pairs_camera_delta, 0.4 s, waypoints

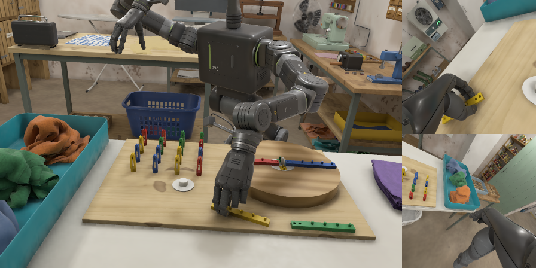R -256 -314 1216, -4 91 42, -62 30 -72, 96, tips 15 -12 123, 21 106 124, 4 106 125, -13 107 122, -28 104 102. L 56 172 784, -4 91 42, 40 -37 84, 15, tips 15 -29 125, 24 -60 126, 6 -60 126, -10 -41 66, -21 -39 59. Base. Camera 510, 4 -91 -42

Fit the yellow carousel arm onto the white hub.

R: position x=+0 y=+0 z=+0 rotation rx=+0.1 ry=+0.0 rz=+0.0 | L: position x=+5 y=-16 z=-5 rotation rx=+0.0 ry=+0.0 rz=-0.2 grip=-15 thumb thumb_x=+2 thumb_y=-19 thumb_z=-6 index index_x=-2 index_y=+8 index_z=-3 middle middle_x=+0 middle_y=+8 middle_z=-4 ring ring_x=+0 ring_y=+0 ring_z=-2 little little_x=+1 little_y=+0 little_z=-3 | base forward=+0 left=+0 turn_left=+0.0
